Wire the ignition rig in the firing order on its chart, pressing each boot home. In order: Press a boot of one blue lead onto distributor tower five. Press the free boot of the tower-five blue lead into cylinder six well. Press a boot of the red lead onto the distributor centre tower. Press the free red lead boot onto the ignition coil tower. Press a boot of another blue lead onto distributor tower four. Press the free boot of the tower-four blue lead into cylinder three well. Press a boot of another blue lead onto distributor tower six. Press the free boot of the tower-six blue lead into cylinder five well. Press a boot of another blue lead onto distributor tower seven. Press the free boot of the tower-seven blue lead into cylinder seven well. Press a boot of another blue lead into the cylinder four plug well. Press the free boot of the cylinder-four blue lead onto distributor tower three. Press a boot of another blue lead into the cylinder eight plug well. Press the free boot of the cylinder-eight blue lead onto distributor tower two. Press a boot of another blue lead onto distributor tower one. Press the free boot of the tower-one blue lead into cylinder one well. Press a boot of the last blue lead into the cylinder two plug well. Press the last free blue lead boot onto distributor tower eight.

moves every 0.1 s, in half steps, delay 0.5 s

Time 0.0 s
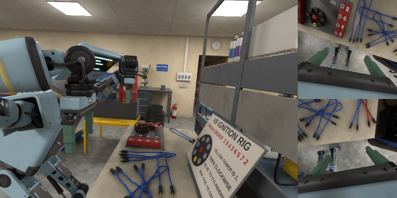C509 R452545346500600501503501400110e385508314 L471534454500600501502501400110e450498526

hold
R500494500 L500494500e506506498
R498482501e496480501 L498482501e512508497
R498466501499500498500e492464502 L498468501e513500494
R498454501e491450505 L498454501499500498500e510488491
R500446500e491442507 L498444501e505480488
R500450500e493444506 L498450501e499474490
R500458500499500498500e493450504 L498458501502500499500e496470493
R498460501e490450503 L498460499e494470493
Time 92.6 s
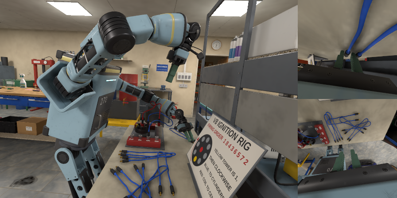C509 R519502408469595498505500400022e470465371 L580608489532571437589500545021e499540558

hold
hold
hold
L502476501
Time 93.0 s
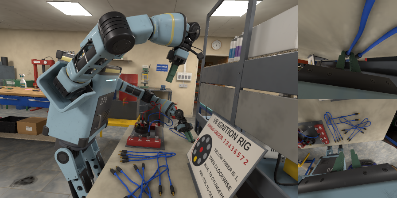C509 R519502408469595498505500400022e470465370 L580608489532571437589500545014e499540557

L501448502
L492424502498500501500
L479420506497498503500
L470410510494494510500e496432553
L464404512493490519500
L464408512490486525500
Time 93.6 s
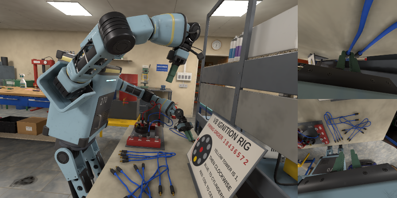C509 R519502408469595498505500400022e470465370 L580604489532571437589500545013e499539558

L465420510487484528500
L469426509488484530500
L474430509488484532500
L474432509488482532500
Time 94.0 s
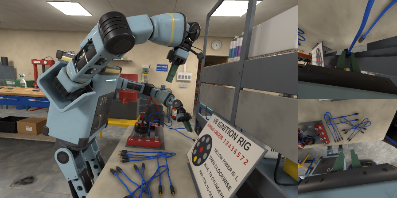C509 R519502408469595498505500400022e470465370 L575585491531570436587505548013e499526569

L471434508490482532500
L471434508492482531500
L474432509492482531500
L474432509492484531500
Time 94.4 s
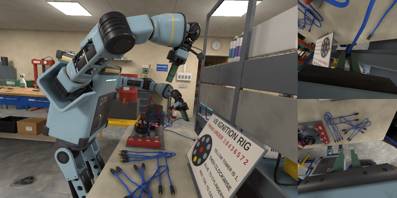C509 R519502408469595498505500400022e470465371 L567568493524571434577528557013e496515577

L472432510492484531500e487464514
L471432508494482531500e487460512
L472432510495482533500e488464510
L471430508495484533500
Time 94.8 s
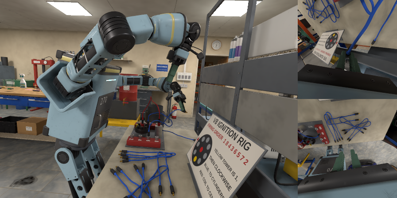C509 R519502408469595498505500400022e470465371 L561553495517571431559549564013e493507582

L469432509496484532500
L466432512498484532500
L461436515499484534500
L452442515499482534500
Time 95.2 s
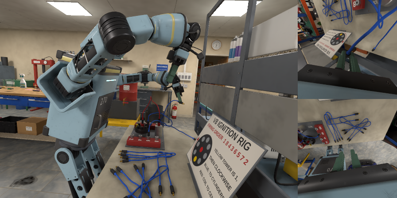C509 R519502408469595498505500400022e470465370 L555538497510570429536564568013e490500585

L447448517499482534500
L439458521501484533500
L434470523503484532500
L430480524503484532500e461486532
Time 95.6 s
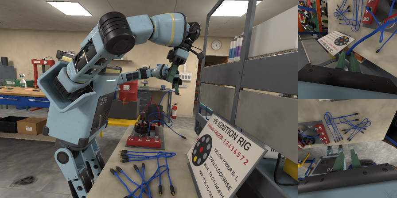C509 R519502408469595498505500400022e470465370 L547521500500570428506572570013e486491588

L428490524503484532500
L426498525505484534500
L426510527505484534500
L432522525507482531500
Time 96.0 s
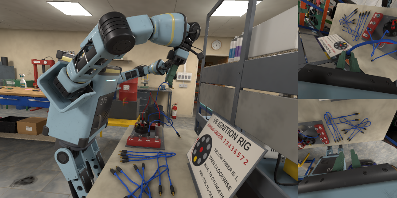C509 R519502408469595498505500400022e470465370 L533512505493569428479569569013e479487594

L436534522509484531500
L445548517509484533500
L456562514509484533500
L472572510511484532500e489516511
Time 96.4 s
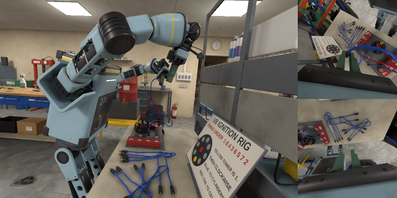C509 R519502408469595498505500400022e470465370 L519511509486569429457560567013e472487599

L483578507512484530500e497512505
L489580505514484529500e506514500
L491582505514482529500e510512497
L493592504514484527500
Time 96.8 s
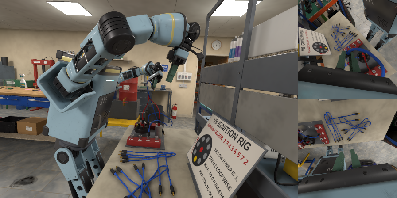C509 R519502408469595498505500400022e470465370 L506520514479569431435543563013e464492606

L493600504513486523500
L492604502511488518500
L494598502507492510500
L495586504
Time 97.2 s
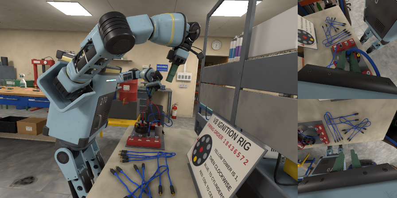C509 R519502408469595498505500400022e470465370 L502537515471569434420520556013e463495607

L497574503
L499564502
L500554500
L502530499
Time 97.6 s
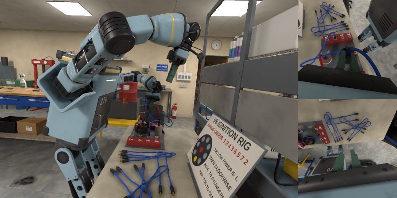C509 R519502408469595498505500400022e470465370 L500559516466570437413502549013e467500606

L500508500
L500500500
hold
hold
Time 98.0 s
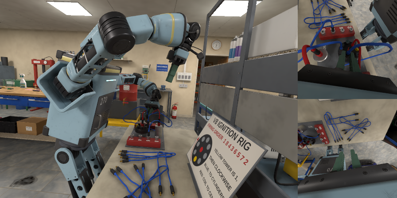C509 R519502408469595498505500400022e470465370 L499575516466570437412501548013e471505605

hold
hold
hold
hold
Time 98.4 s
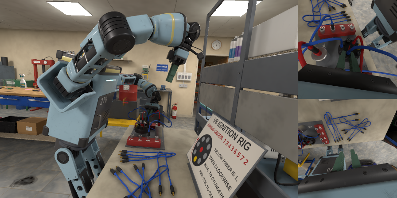C509 R519502408469595498505500400022e470465370 L499577516466570437412501548013e471507604

hold
hold
hold
hold
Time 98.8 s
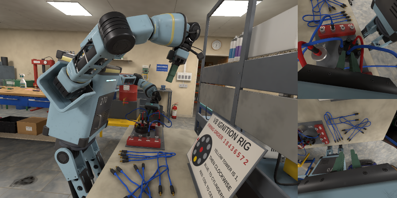C509 R519502408469595498505500400022e470465370 L499577516466570437412501548013e471507604

hold
hold
hold
hold
